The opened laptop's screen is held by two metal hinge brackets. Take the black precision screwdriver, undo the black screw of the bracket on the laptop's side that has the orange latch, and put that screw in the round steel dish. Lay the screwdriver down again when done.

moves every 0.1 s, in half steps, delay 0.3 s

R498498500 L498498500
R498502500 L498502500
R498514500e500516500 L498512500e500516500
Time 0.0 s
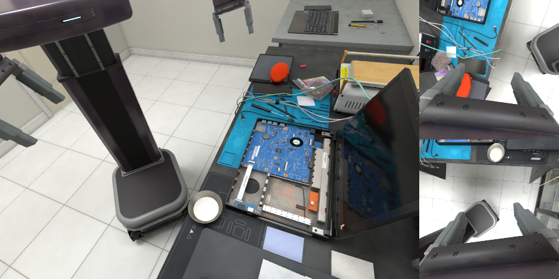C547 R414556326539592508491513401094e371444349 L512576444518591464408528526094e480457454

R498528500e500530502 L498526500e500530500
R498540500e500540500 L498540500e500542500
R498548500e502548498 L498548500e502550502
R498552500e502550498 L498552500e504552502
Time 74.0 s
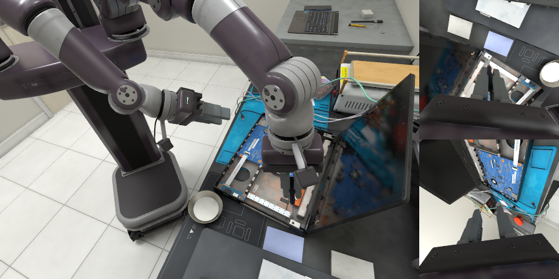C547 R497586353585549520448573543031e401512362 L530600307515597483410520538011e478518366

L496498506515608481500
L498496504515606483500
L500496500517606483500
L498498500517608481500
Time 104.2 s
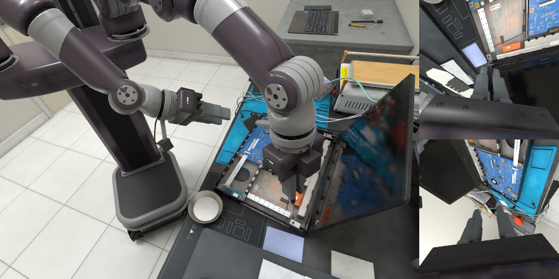C547 R497586353585549520448573543031e401512362 L530600307514598483594492533011e478519366

L496496502515606481500
L496496500515606481500
L496496500515606481500
L498496500515606481500
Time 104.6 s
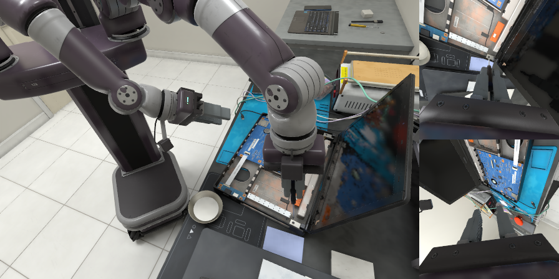C547 R497586352585549520448573543031e401512362 L530600307514598484586480453011e479520366

L498496500515606481500
L496498502515608481500
L496498502515608481500
L494498500515600481500
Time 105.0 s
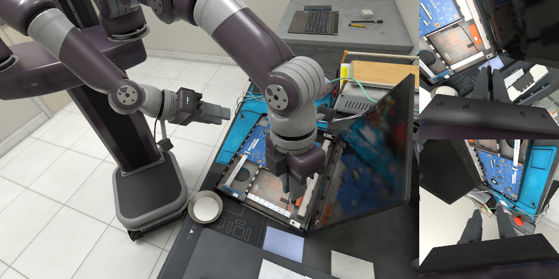C547 R497586352585549520448573543031e401512362 L530600307514598484522481404011e478520366

L496504500509560487500
L498510500502520496500
Le506508496
L498500502
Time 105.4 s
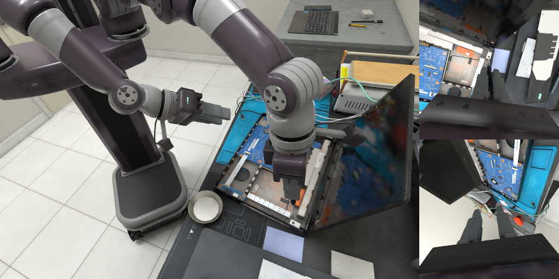C547 R497586353585549520448573543031e401512362 L530600307515598484456492411011e478520366

hold
hold
hold
hold
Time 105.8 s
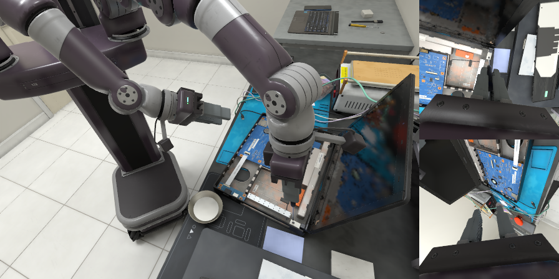C547 R497586352585549520448573543031e401512362 L530602307515597483455492411011e479521366

L500504500
L500510498
L500510498
L498508500
L496506502
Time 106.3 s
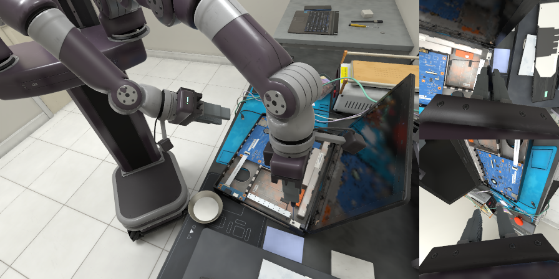C547 R497586353585549520448573543031e401512362 L531603307515598483455492411011e479523365

L496508502500494502500
L496508504495456508500
L494508506487414515500
L494508506485396519500
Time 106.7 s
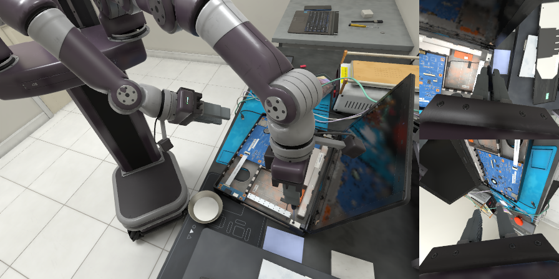C547 R497586353585549520448573543031e401512362 L531604306515597483455491411011e479524365

L496508506485392521500
L496506504485392521500
L496506504485392521500
L496506504485392521500
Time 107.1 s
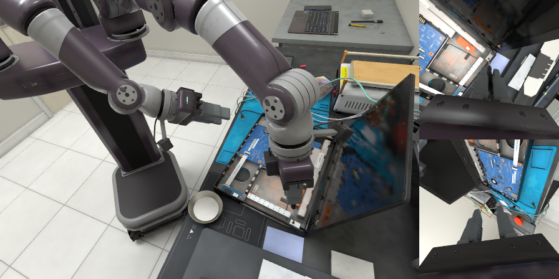C547 R497586353585549520448573543031e401512362 L531604307515597483517480403011e479523366

L494506504485392519500
L494506504485392519500
L496506504485392521500
L496506504485392521500
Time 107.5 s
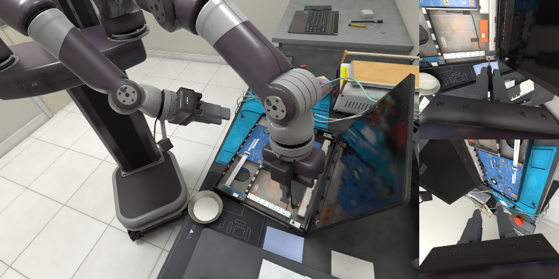C547 R497586353585549520448573543031e401512362 L531604307515597482583478449011e479523366

L496506504485392521500
L496506506485392521500
L496506504485390521500
L492506505485392519500
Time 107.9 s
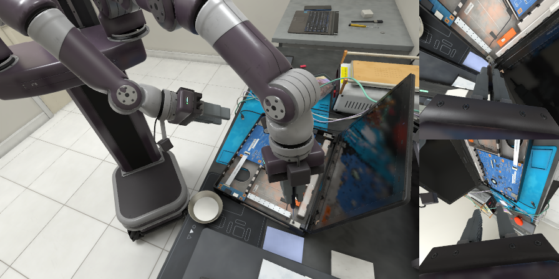C547 R497586353585549520448573543031e401512362 L531604307515597483598488518011e479523366

L494506506485394519500
L494506504485392521500
L494506504485390521500
L494506504485392521500
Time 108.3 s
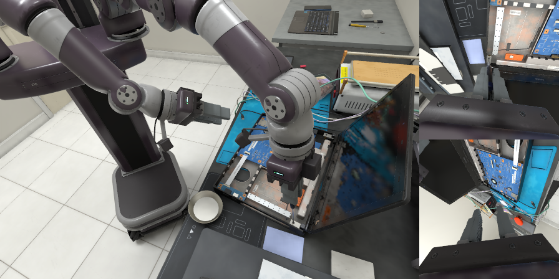C547 R497586353585549520448573543031e401512362 L530604307516597482545509589011e479522366

L494506504485390521500
L494506504485390521500
L494506504485392521500
L494506504485392521500
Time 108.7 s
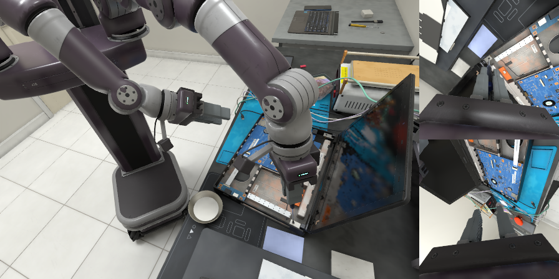C547 R497586353585549520448573543031e401512362 L530604307515597482465522591011e479523366

L494506504485390521500
L496506504485392521500
L494506502487398519500
L496504502493436513500
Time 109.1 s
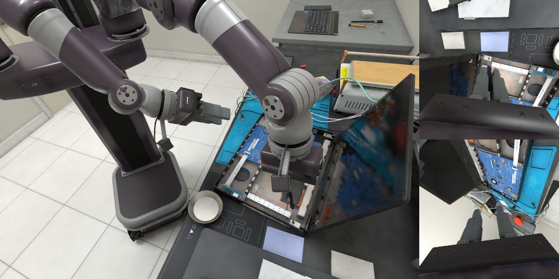C547 R497586353585549520448573543031e401512362 L530604307515597482408520534011e479522366

L498502502
L498502502500496502500
hold
hold
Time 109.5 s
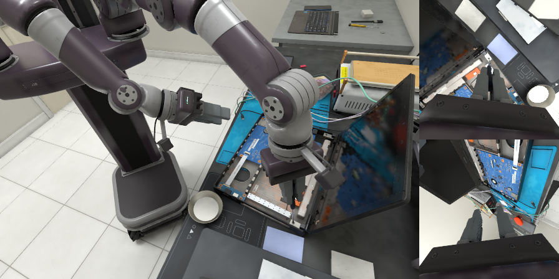C547 R497586353585549520448573543031e401512362 L530604307515597483403511476011e479524365

L494484504
L492468507502506498500
L492468505507544491500
L494486504513586485500
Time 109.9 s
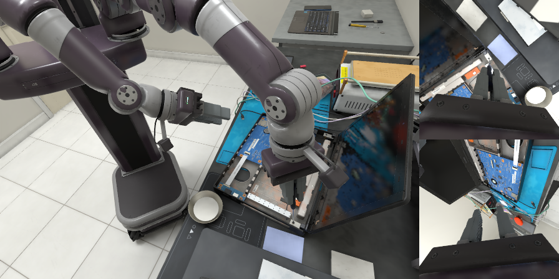C547 R497586353585549520448573543031e401512362 L530604307515597483404510476011e479522366

L496496504515604483500
L498498502517606483500
L496498502517606481500
L496498504515608481500
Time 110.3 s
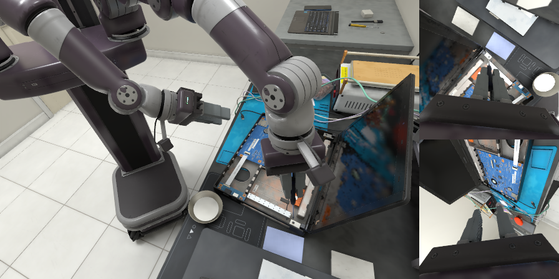C547 R497586353585549520448573543031e401512362 L530600307515597483404518519011e478518366

L498496504515608481500
L498498504515606481500
L498498500517608481500
L498496500517608481500
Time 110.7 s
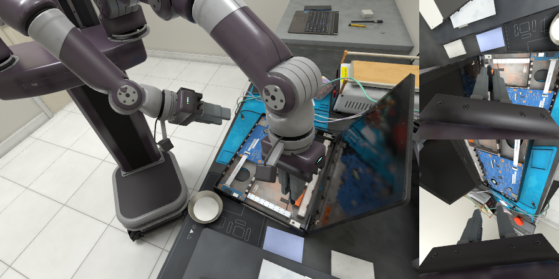C547 R497586352585549520448573543031e401512362 L530600307515597483451522584011e478518366

L496496500517606481500
L496498504515606481500
L498498504515606483500
L498496502517606481500
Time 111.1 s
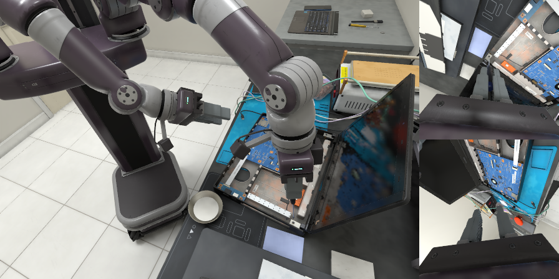C547 R497586352585549520448573543031e401512362 L530600307515597483531511594011e478519366

L498496500517606481500
L498496500515608481500
L498498500515608481500
L498496502515608481500
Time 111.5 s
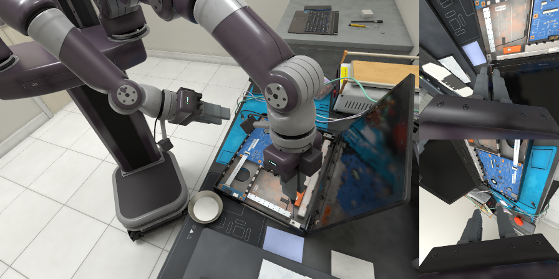C547 R497586353585549520448573543031e401512362 L530600307515598484590494543011e478519366

L498496502515606481500
L498496500515606481500
L498498500515606481500
L494498502515608479500
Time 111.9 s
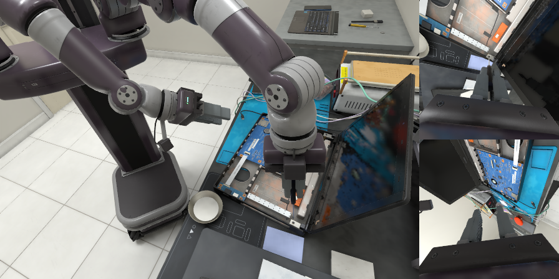C547 R497586352585549520448573543031e401512362 L530600307514598483591480462011e479519366

L494498502515608479500
L496496498517608481500
L496496500517606481500
L498498502513598483500
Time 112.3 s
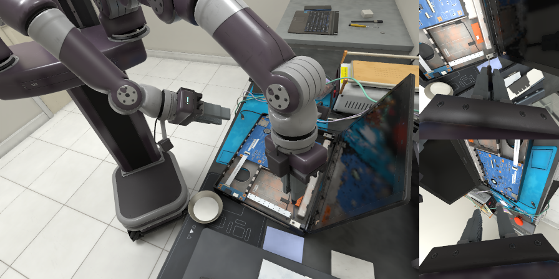C547 R497586352585549520448573543031e401512362 L530600307515597483532479407011e478519366

L498504502507562489500
L498510500
hold
L498500500500500500500
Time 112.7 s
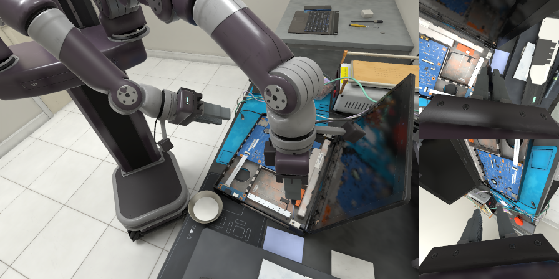C547 R497586352585549520448573543031e401512362 L530600307514598483458491410011e479520366

hold
hold
hold
hold
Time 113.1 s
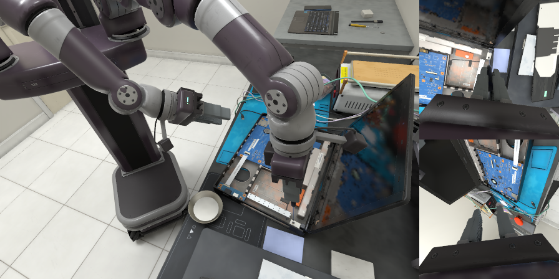C547 R497586352585549520448573543031e401512362 L530602307514598483454491411011e479522366

L498504502
L498510502
L498512500
L498508500500500498500
L496506500
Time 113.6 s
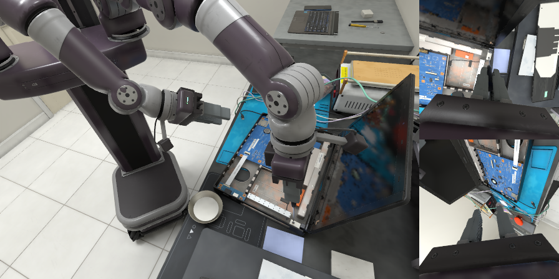C547 R497586352585549520448573543031e401512362 L531603307514598483455491411011e479523366

L494506504498492500500
L496506506493456509500
L496506504489416517500
L496506502487394521500
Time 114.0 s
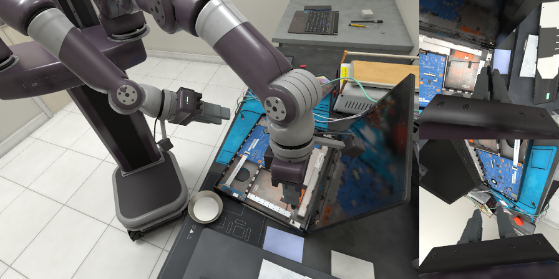C547 R497586353585549520448573543031e401512362 L531604306516597483457491410011e479524365

L496506504485390521500
L494506504485392519500
L494506504485392519500
L496506506485392521500
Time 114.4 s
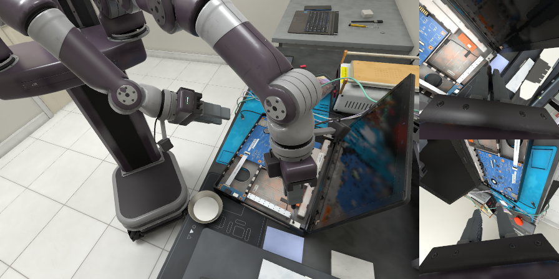C547 R497586353585549520448573543031e401512362 L531604307515597483527479406011e479524366

L496506504485390521500
L496506506485392521500
L494506506485392519500
L494506506485392519500
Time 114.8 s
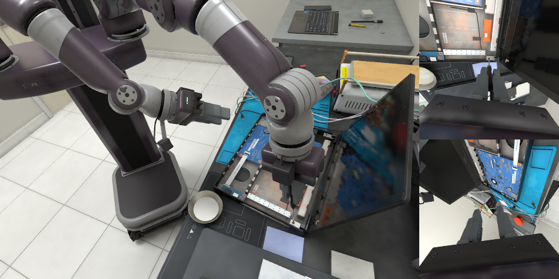C547 R497586353585549520448573543031e401512362 L531604307515597483588479458011e479524366

L496506506485392521500
L496506506485392521500
L496506504487392521500
L494506504487390521500
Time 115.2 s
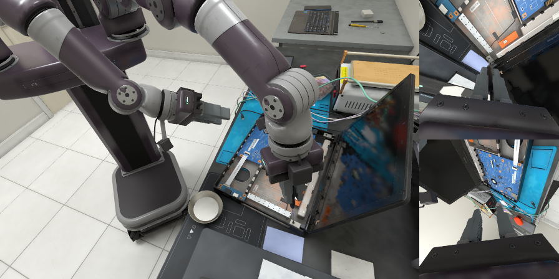C547 R497586353585549520448573543031e401512362 L531604307515597482592493538011e479523366

L492508507485392519500
L494508506485392519500
L496506504487392521500
L494506502487392521500
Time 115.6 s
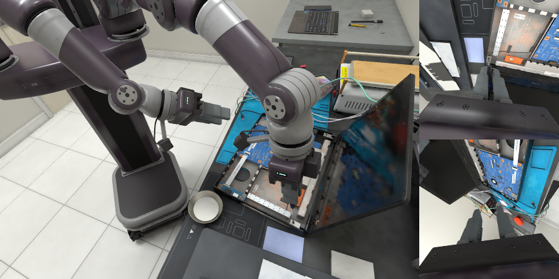C547 R497586353585549520448573543031e401512362 L530604307515597482535511593011e479522366

L496506504485392521500
L496506506485392521500
L494508504485392519500
L494508504487392519500
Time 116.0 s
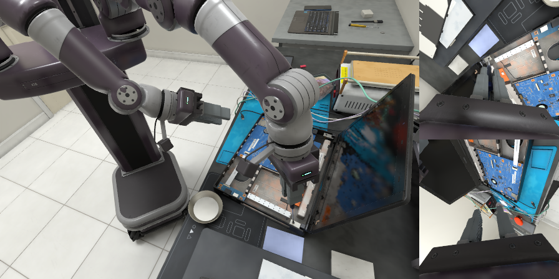C547 R497586353585549520448573543031e401512362 L530604307515597483456522587011e479523366

L496506504487392521500
L496508504485392521500
L494506504487398519500
L496504504493436513500
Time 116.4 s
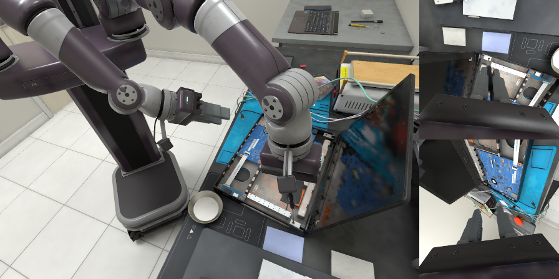C547 R497586353585549520448573543031e401512362 L530604307515597483405519524011e479523366

L498504502
hold
L496502502502498500500
hold
